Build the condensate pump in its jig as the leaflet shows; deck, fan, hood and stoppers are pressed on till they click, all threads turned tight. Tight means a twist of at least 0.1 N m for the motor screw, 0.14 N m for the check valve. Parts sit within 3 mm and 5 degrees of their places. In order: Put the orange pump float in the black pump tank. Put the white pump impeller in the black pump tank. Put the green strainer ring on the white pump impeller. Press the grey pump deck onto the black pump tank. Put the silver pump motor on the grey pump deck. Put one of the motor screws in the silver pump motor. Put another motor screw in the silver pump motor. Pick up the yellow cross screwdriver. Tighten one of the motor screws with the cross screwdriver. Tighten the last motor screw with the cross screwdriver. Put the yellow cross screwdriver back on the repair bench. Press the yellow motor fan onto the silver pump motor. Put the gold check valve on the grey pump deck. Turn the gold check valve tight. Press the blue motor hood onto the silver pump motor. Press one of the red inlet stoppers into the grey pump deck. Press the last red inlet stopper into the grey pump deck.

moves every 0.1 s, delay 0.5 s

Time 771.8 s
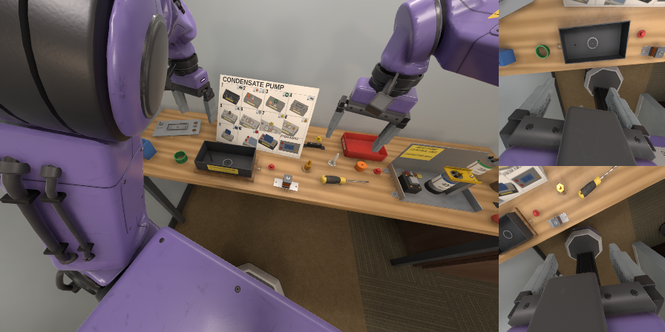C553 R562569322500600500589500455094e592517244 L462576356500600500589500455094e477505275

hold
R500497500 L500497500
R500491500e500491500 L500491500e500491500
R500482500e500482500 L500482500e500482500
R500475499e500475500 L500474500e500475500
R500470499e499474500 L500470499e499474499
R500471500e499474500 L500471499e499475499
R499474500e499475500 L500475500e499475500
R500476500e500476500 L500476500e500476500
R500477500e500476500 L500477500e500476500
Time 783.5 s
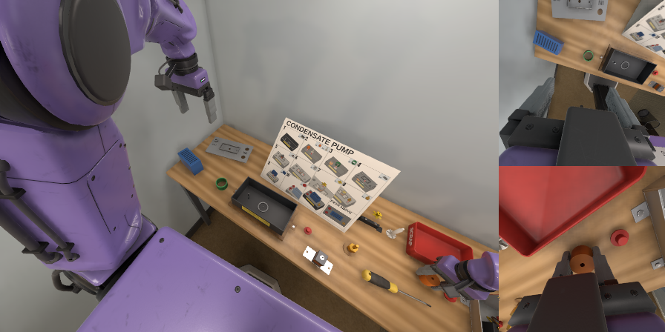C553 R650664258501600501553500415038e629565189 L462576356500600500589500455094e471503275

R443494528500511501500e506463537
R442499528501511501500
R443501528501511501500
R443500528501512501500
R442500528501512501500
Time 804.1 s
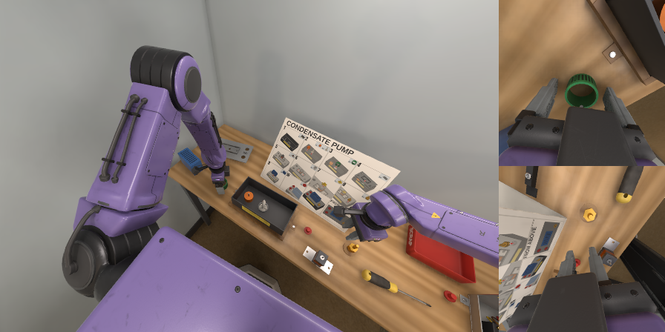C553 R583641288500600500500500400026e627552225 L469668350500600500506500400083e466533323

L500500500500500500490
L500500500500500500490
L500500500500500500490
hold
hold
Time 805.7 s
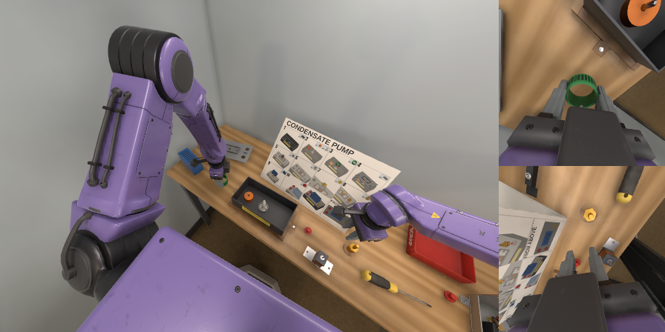C553 R583641288500600500500500400026e627552225 L470656349500600500485500401051e466526317

L549497471500536500500
L549501471500535500500
L549503471500535500500e521504491
L548508471499535499500e523508495
L544515473499534499500
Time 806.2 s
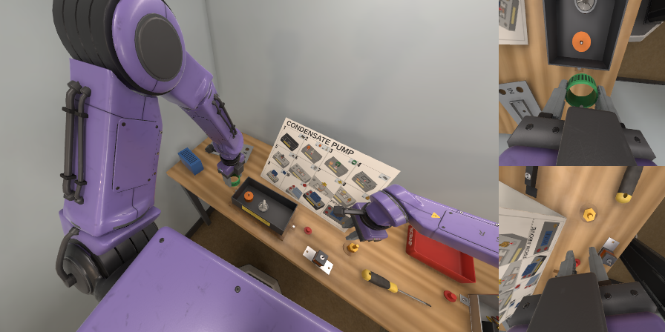C553 R583641288500600500500500400026e627552225 L487642339499600500433500426051e469514304

L531530482500526499500
L517543491500515499500
L506545497500506499500
L501537500
L499522501
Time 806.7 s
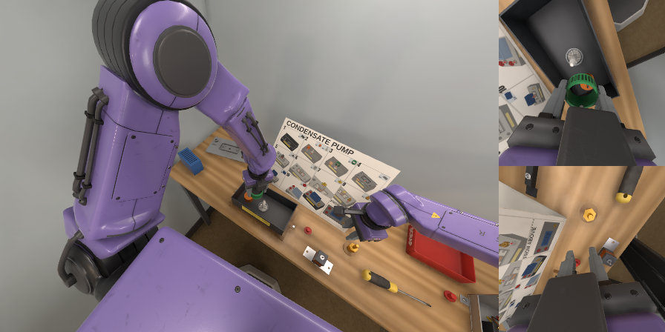C553 R583641288500600500500500400026e627552226 L510644326499600500403499475051e478515298

hold
hold
L499499500500500500500
L499500500
hold
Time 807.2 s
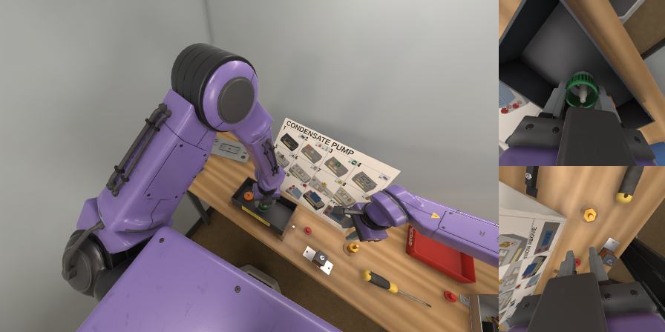C553 R583641288500600500500500400026e627552225 L516661322500600500400500494051e490527303

L499503500
L498506499
L499508499
L499509500
L500509500
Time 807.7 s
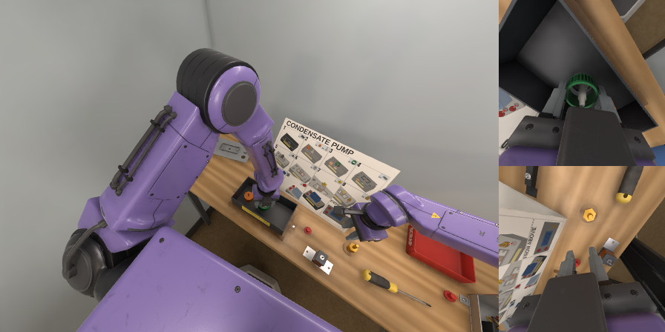C553 R583641288500600500500500400026e627552225 L516662322500600500400500494051e491529305

L500508500
L500506500
hold
L500501500
hold
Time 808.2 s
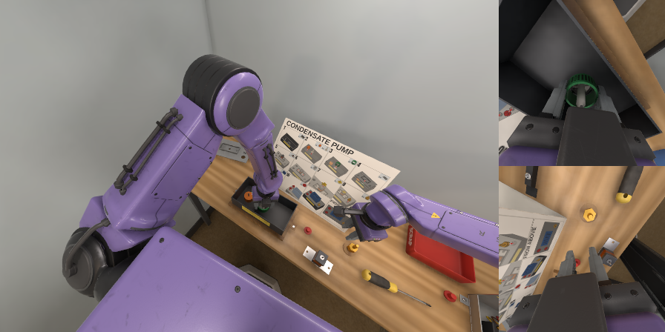C553 R583641288500600500500500400026e627552225 L515665322500600500400500494051e492531306

hold
L500501500500500500511
hold
hold
hold
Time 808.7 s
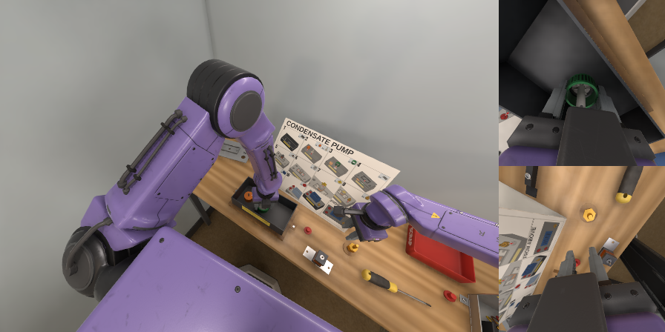C553 R583641288500600500500500400026e627552226 L516667322500600500400500494051e493533307

hold
hold
L500486500
L500470500
L499454501500499500500
L496450506500496500500
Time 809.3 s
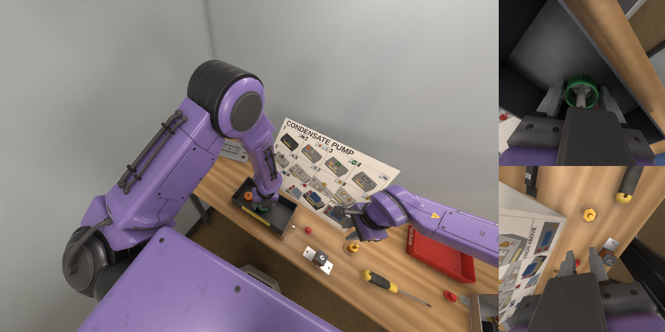C553 R583641288500600500500500400026e627552225 L515667322500600500400500494062e493533306

L488461522500490500500e473475494
L480477539499484500531
L475493552499480500500
L473501556499479500500
R500500501 L473505555500479501500
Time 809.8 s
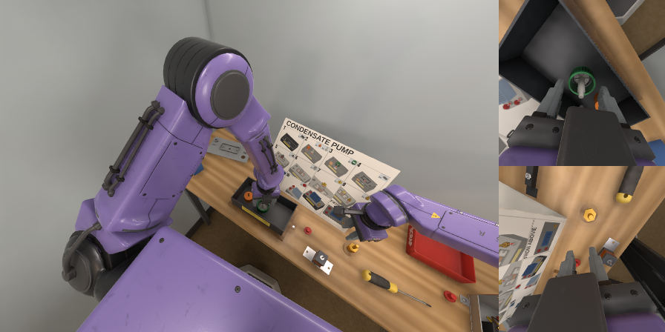C553 R583641288500600500500500400026e627552225 L515655322500600500400500493062e488525303

L472506554501479501500
L473506554501480500500
L473506554501480500500
L473507555501479500500
L473507555500479500500
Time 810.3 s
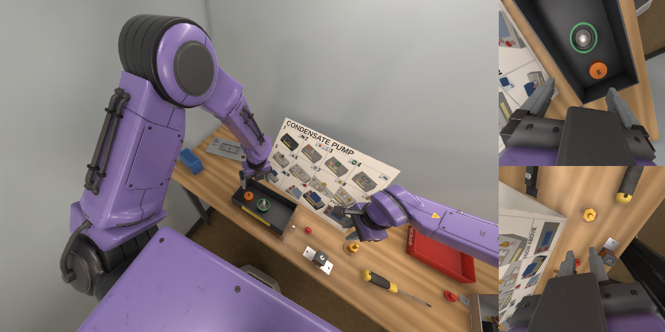C553 R583641288500600500500500400026e627552225 L506647342500600499406500466093e477521307

L473506554500479500500e492527520
L473506554501480500500
L473507554501480500500
L473508554501479500500
L474511553501479500500
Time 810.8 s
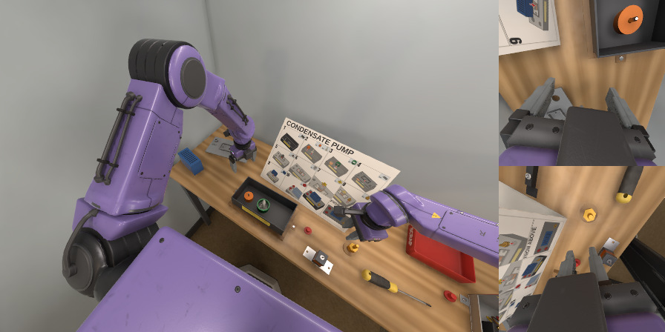C553 R583641288500600500500500400026e627552225 L493651368500600500423500437093e470529319

L476514550501480500500
L482519538501484500500
L489521524501488500500
L496515511
L499507504
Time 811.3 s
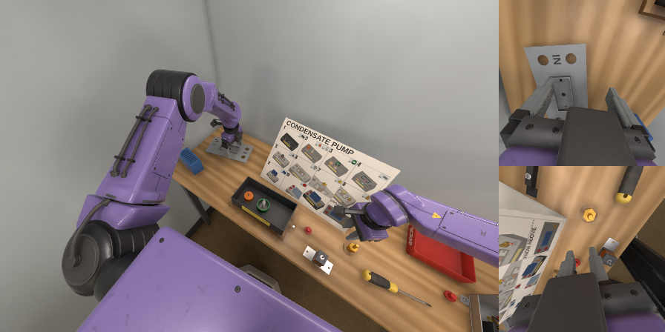C553 R583640288500600500500500400026e627552225 L480654393500600499448500415093e465544329

hold
L501500500
hold
L501501500
L501506501
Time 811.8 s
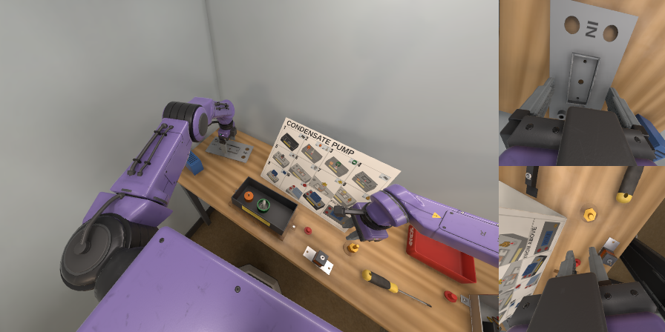C553 R583640288500600500500500400026e627552225 L473661406500600500467500406093e461565334

L501512501
L501515500
L500513500
L500508500
hold
hold
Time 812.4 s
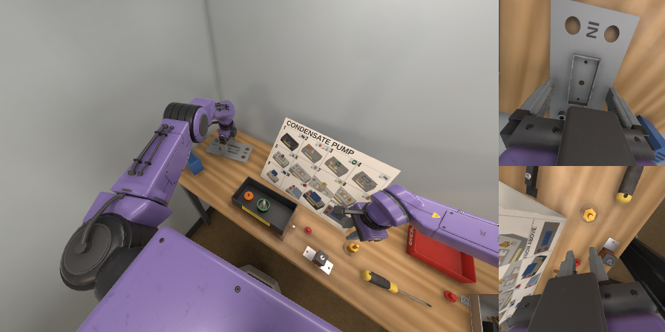C553 R583640288500600500500500400026e627552225 L473662407500600500466500406093e462566334

hold
L500500500500500500460
L500500500500500500460
L500500500500500500460
L500500499500500500460
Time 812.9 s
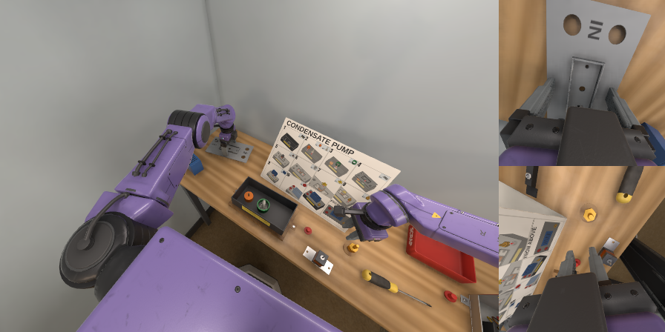C553 R583640288500600500500500400026e627552225 L474667407500600500466500406093e462571334

L500499500500500500460
L500499500500500500490
L500499500500500500490
L500500500500500500490
hold
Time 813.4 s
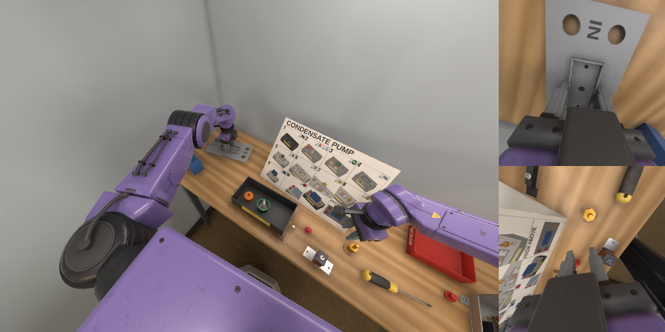C553 R583640288500600500500500400026e627552225 L474667407500600500466500406047e462571334

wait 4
Le493498501
Le486499502
Le481500503
Le484500502
Le484500502
Le483500503
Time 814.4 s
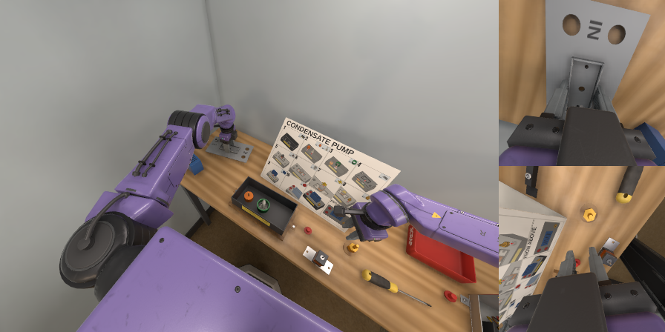C553 R583640288500600500500500400026e627552225 L474667407500600500466500406047e462571334

Le482500503
Le482500503
Le482500503
Le482500503
L500498500500499500500e482498502
L500487499500493500500e462495505
L500472499500486500500e448493504
L501456500501477499500e446492501
L502448498501470500500
L505446492501465500500
L509449485500464500500
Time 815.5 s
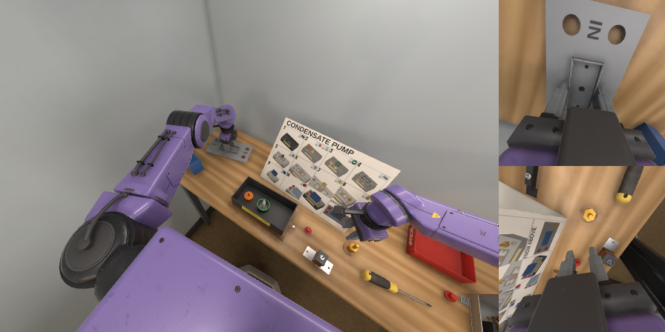C553 R583640288500600500500500400026e627552225 L473667407500600500466500406047e460571335

L512455476499463500500
L515461469499464500500
L518473461499464500500e490464488
L521485456499464500500
L523496452499463500500
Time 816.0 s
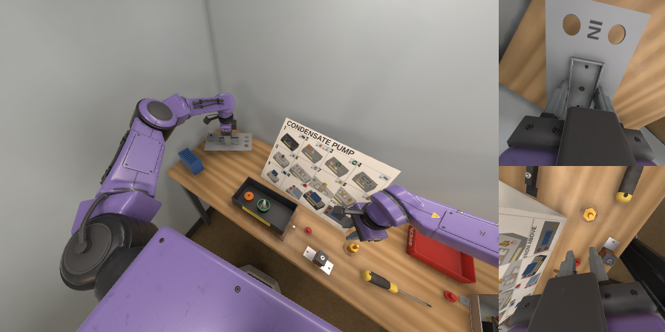C553 R583641288500600500500500400026e627552225 L475649405500600501505501400047e440563335

L524502451499463500500
L523505451499463500500
L523506452499464499500e515476489
L522506452499464499500e519477489
L522506452499463500500e524476487
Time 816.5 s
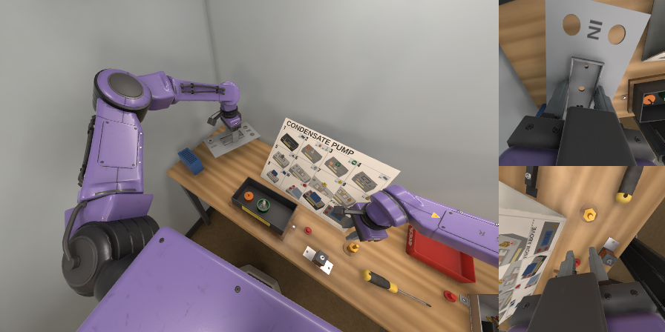C553 R583641288500600500500500400026e627552225 L482634391500600501560501420047e434545330

L522505452499463500500
L523505452499464500500
L523505452499464500500
L523505452500464500500
L523505453500464499500e539483477
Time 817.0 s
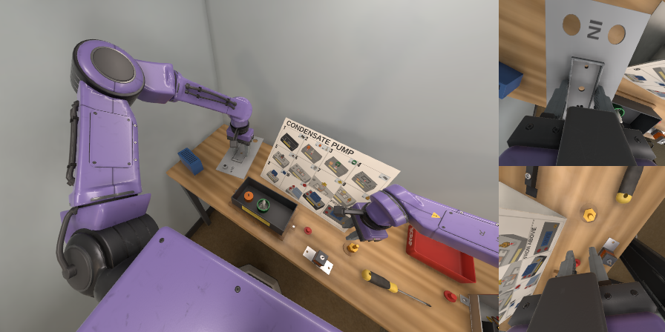C553 R583641288500600500500500400026e627552225 L493635368500600501595500468047e440532324

L523506453500464499500e538486475
L523509454499464499500
L521512455499465500500
L518516464499469500500
L512518475500476500500
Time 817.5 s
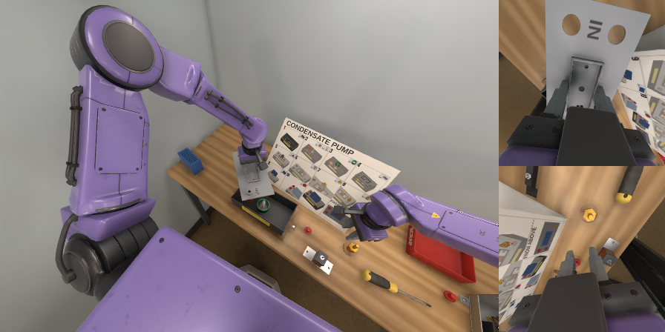C553 R583641288500600500500500400026e627552225 L504638346499600500596500527047e457521315

L506514487500486499500
L502507495500494499500
hold
hold
hold
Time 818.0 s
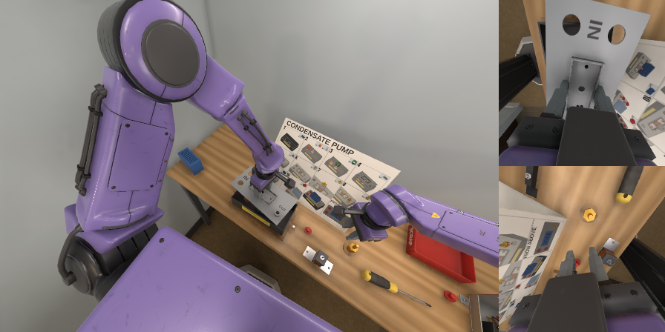C553 R583641288500600500500500400026e627552225 L514643325500600500566500575047e476517303

L500500500
L499502500500501500500
L499504500
L499507500
L500509500
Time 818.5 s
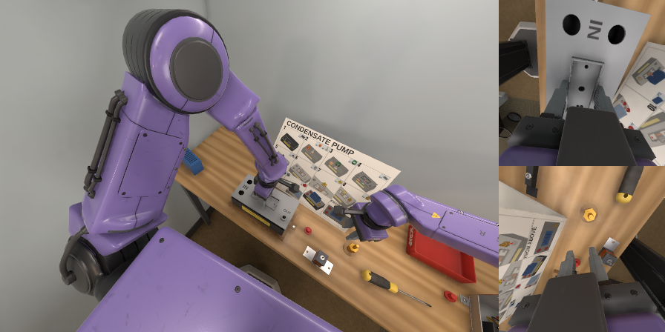C553 R583640288500600500500500400026e627552225 L516647322500600500555500583047e481518301

L500509500
L500506500
L500502500500500500500
hold
hold
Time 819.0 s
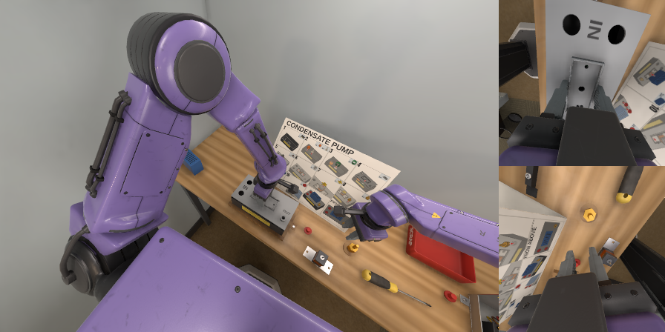C553 R583641288500600500500500400026e627552225 L516649322500600500556500583047e482519302

L500504500
L500508500
L500511500
L500514500
L500514500
L500513500
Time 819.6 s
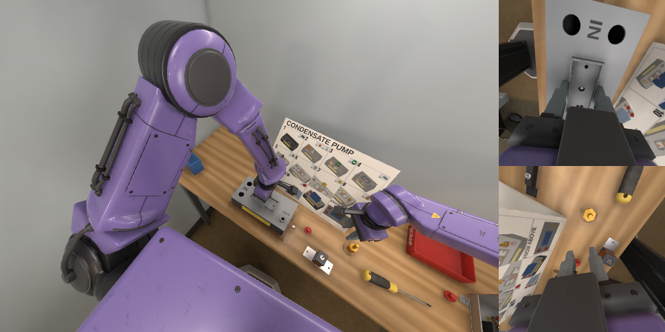C553 R583641288500600500500500400026e627552225 L516651322500600499556500583047e483521303

L500507500
L500501500
L500500500
hold
hold
